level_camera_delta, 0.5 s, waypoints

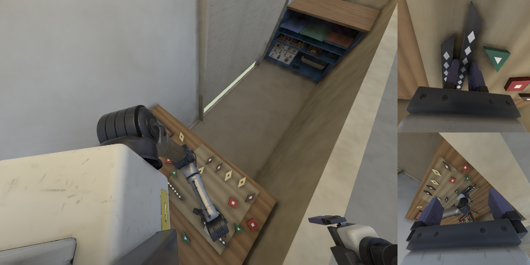R 329 423 -92, 0 100 0, 16 0 -99, 94. L 73 821 -87, 0 100 0, 66 0 75, 23. Base. Camera 1667, 0 88 47, 100 0 0

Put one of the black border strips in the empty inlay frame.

R500500500 L500500500500501501477 B500500500
